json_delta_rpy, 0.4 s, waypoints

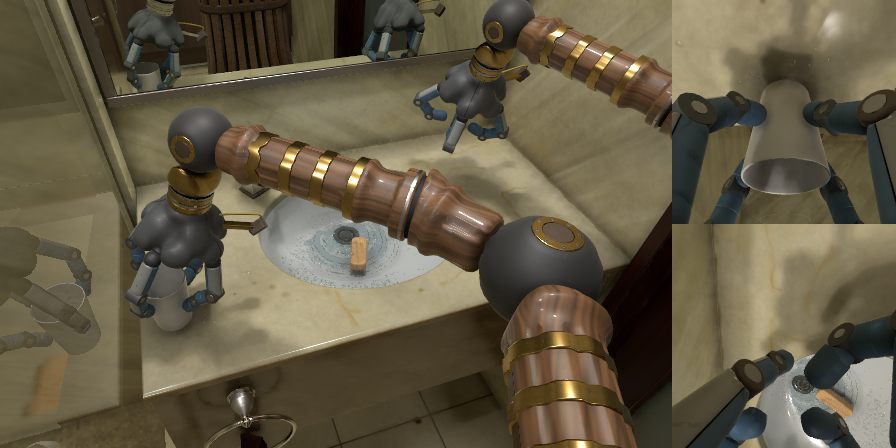R 1000 -230 906, 31 0 -95, -73 64 -24, 15, tips 0 0 179, 34 0 132, 0 34 132, -34 0 132. L 775 385 870, 0 34 -94, -71 -66 -24, 63, tips 0 37 178, 36 0 178, 1 -45 178, -48 1 179. Camera 254 288 1472, 68 -23 -70, -31 -95 2

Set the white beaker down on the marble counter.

{"right": {"position": {"x": -0.1, "y": -0.2, "z": 0.2}, "thumb": {"thumb_x": 0.0, "thumb_y": 0.1, "thumb_z": 0.5}, "index": {"index_x": 0.1, "index_y": 0.0, "index_z": -0.1}, "middle": {"middle_x": 0.1, "middle_y": -0.3, "middle_z": 0.0}, "ring": {"ring_x": 0.1, "ring_y": -0.2, "ring_z": 0.4}}, "left": {"position": {"x": 0.1, "y": 0.0, "z": -0.6}, "rotation": {"roll": -0.1, "pitch": 0.0, "yaw": 0.0}, "grip": 0.33, "thumb": {"thumb_x": 0.0, "thumb_y": 1.8, "thumb_z": 0.1}, "index": {"index_x": 1.7, "index_y": 0.0, "index_z": 0.2}, "middle": {"middle_x": -0.1, "middle_y": -1.5, "middle_z": 0.1}, "ring": {"ring_x": -1.4, "ring_y": 0.1, "ring_z": 0.2}}}
